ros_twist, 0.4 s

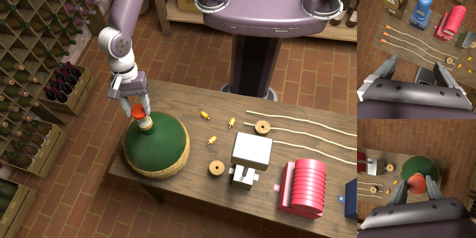R 562 -323 369, 31 10 -95, 26 -97 -1, 49. L 308 394 408, 36 6 -93, 17 -99 0, 94. Base. Camera 895 -21 1037, -43 -23 -88, -24 96 -13

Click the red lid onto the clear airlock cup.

right_twist: {linear: {x: 0.001, y: 0.000, z: -0.043}, angular: {x: 0.00, y: 0.00, z: 0.00}}
right_gripper: {position: 0.038}
left_twist: {linear: {x: -0.001, y: 0.000, z: 0.000}, angular: {x: 0.00, y: 0.00, z: 0.00}}
left_gripper: {position: 0.094}
cmd_vel: {linear: {x: 0.000, y: 0.000}, angular: {z: 0.000}}
